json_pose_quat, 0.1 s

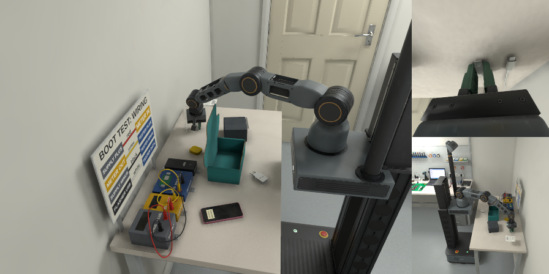R 640 -284 838, 7 -26 -96, 96 27 0, 15. Base. Camera 306 1020 1682, 18 -81 -56, -98 -19 -4
{"arm": {"position": [0.640, -0.284, 0.838], "rotation": [0.106, 0.599, 0.790, -0.082], "gripper": 0.015}, "base": [0.000, 0.000, 0.000]}

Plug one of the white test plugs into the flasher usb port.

{"arm": {"position": [0.638, -0.284, 0.856], "rotation": [0.110, 0.598, 0.789, -0.083], "gripper": 0.000}}
